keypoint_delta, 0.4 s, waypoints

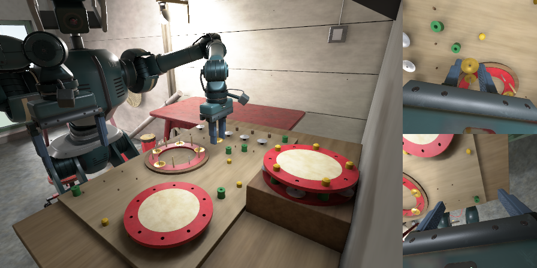R -284 212 432, 0 100 0, -64 0 -77, 110. L 38 294 644, 1 100 -1, -64 0 -77, 35. Base. Camera 376, -2 40 92, 100 5 0

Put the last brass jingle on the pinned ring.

R500500500 L425502452504500507493500493 B500500500
